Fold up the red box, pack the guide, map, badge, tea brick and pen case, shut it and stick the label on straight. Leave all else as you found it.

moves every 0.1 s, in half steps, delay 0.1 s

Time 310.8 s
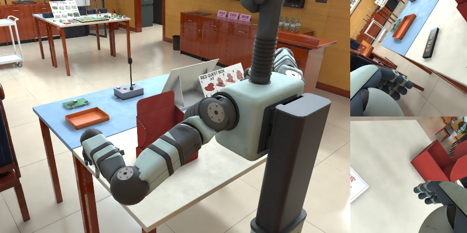C527 R584683617500600500425500433081t512477596i518601597m503602598r489602594e627591587 L433668481496600508542509409060t512497605i517425606m503425605r489424602e477617396

B500497500
B500487500
B500473500
B500460500
B500450499
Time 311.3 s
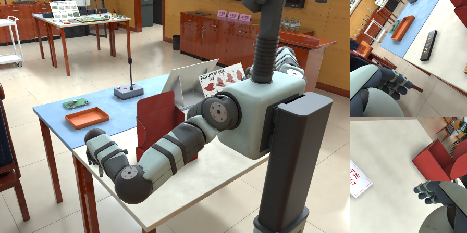C527 R588682620500600500425501433081t512477596i518601597m503602598r489602594e631591591 L437669485497600508542509410060t512497605i517425606m503425605r489424602e481617399

B500442499
B500439499
B501439500
B501444500
B500453499
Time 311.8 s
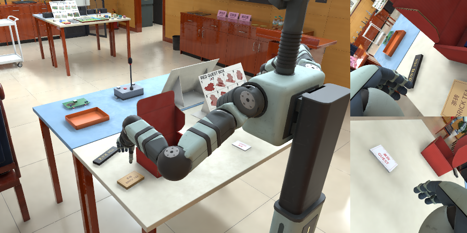C527 R613683641500600500425500434081t512477596i518601597m503602598r489602594e654591609 L462668505496600508541509409060t512497605i517425606m503425605r489424602e504617418

B500463499
B500477500
B500490500
hold
hold
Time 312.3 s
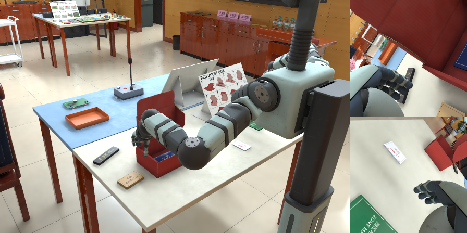C527 R624683650500600500425500434081t512477596i518601597m503602598r489602594e667591620 L473668515496600508541509409060t512497605i517425606m503425605r489424602e516617429

hold
hold
hold
hold
hold
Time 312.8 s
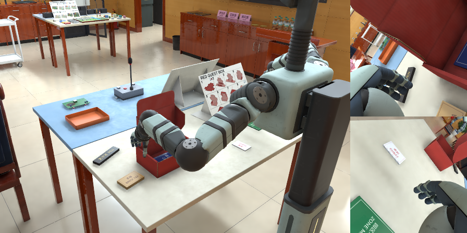C527 R623683649500600500425500434081t512477596i518601597m503602598r489602594e666591620 L472668514496600508541509409060t512497605i517425606m503425605r489424602e516617429

hold
hold
Rt500501501i500498501r500498501
Rt501505504i501494504m501496503r500479505
Rt500509506i502491506m501492506r501444493
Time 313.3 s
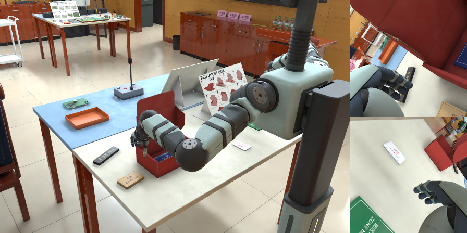C527 R623683649500600500425500434081t512477596i518601597m503602598r489601595e666591620 L472668514496600508541509409060t512497605i517425606m503425605r489424602e516617429

Rt500511506i502488507m502489507r502436470
Rt502508504i501492504m501491505r502454461
Rt502505502
Rt500502501
Rr501499494
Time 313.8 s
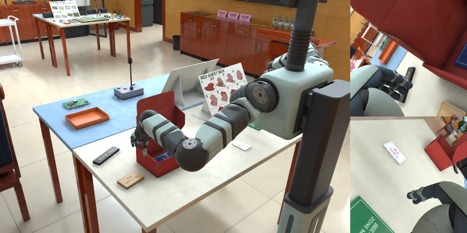C527 R623683649500600500425500434081t514489603i520587605m505590605r491534561e666591620 L472668514496600508541509409060t512497605i517425606m503425605r489424602e516617429

Rr500500495
Rr500500496
R501506498t500504501i500501500m500498500
R500538497m500496500
R498568496
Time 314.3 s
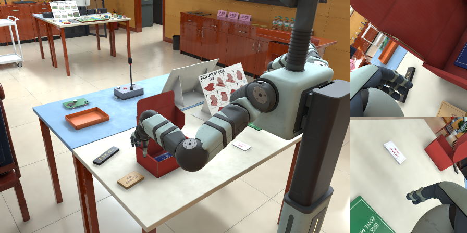C527 R623683649500600500425500434081t513489603i520586605m505590605r491534556e666591620 L472668514496600508541509409060t512497605i517425606m503425605r489424602e516617429

R500578497
R501570498
R501558498
R501544498
R503534497
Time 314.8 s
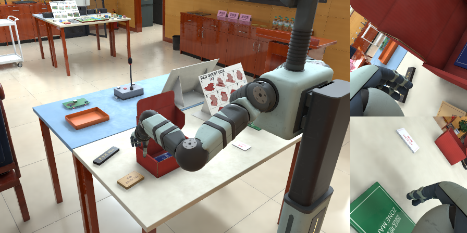C527 R623702649500600499425500434081t513493604i520586605m505586605r491534556e661604621 L472668514496600508541509409060t512497605i517425606m503425605r489424602e516617429

R501524498
R501514498
hold
hold
R501500498501500498500
R501504498
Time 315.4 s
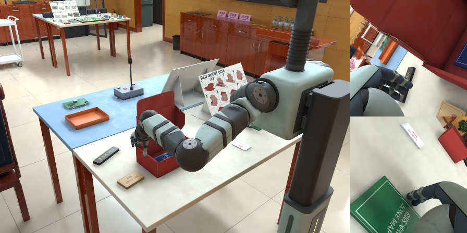C527 R622706649499600500425499434081t513493604i520586605m505586605r491534556e659609621 L472668514496600508541509409060t512497605i517425606m503425605r489424602e516617429

R501506498
Rm500501501
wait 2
Rt500505500i500498500m500495500
Rt500507500i500496500
Rm500494500
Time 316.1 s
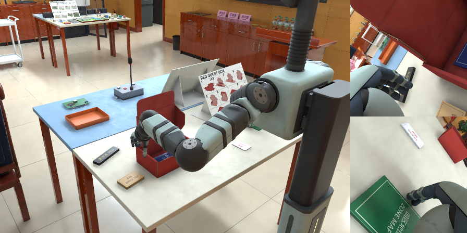C527 R622707649499600500425499434080t513494604i520586605m506586605r491534556e659609621 L472668514496600508541509409060t512497605i517425606m503425605r489424602e516616429

R504506498t500507501i500496500m500493501
Rt499508501i500495500
Ri500495500
Ri500495500
Rt500501500i500501500
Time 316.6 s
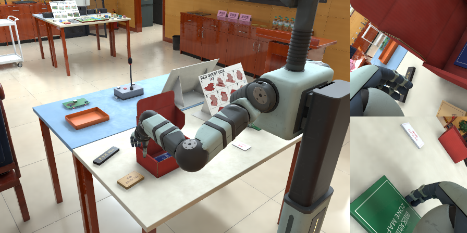C527 R622707648499600500425500434070t513499604i520579605m506584604r491534556e659609621 L472668514496600508541509409060t512497605i517425606m503425605r489424602e516616429

hold
hold
Rm499498501
Rt500505501i500498501m499497501r500500499
Rr500500498
Ri500498500
Rr500500498
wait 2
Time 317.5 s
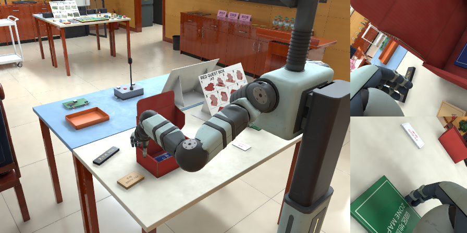C527 R622707649499600500425500434070t513499605i520580605m505584605r491534554e659609621 L472668514496600508541509409060t512497605i517425606m503425605r489424602e516616429

R504502501
R504496501
R504486498
R503476497t500502500i500497500m500498500
R501468498
R501468498
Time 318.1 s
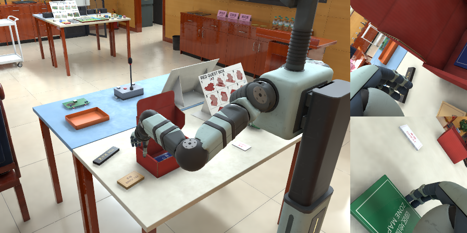C527 R623704649500600500425500434068t513500605i520580605m505581605r491534553e660606621 L472668514496600508541509409060t512497605i517425606m503425605r489424602e516617429

R501478498t500503500i500498501
hold
hold
R501500498
hold
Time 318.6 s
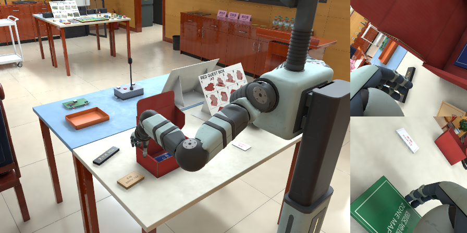C527 R623700649500600500425500434068t513500604i520580606m505581605r491534553e661603621 L472668514496600508541509409060t512497605i517425606m503425605r489424602e516617429

hold
hold
R500498497
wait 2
R501500498
hold
R501476498
R500432500
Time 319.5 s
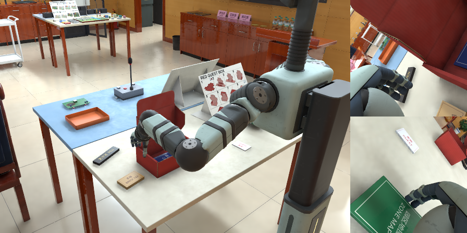C527 R622700648500600500425500434068t513500604i520580606m505581605r491534553e661603621 L472668514496600508541509409060t512497605i517425606m503425605r489424602e516617429

R495408496500502500500
R488412490500508500500e536450491
R477436481500516500500e539472488
R467462475497526500500e537484490
R456484468497534500500e532498490
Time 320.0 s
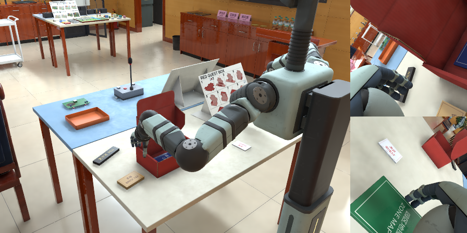C527 R620682647500600501421500438068t513500604i520580606m505581605r491534553e669591619 L472668514496600508541509409060t512497605i517425606m503425605r489424602e516617429

R450492466500538500500e535508490
R449496465500538500500
R447496463500538500500
R447496463500540500500
R447496463500540500500
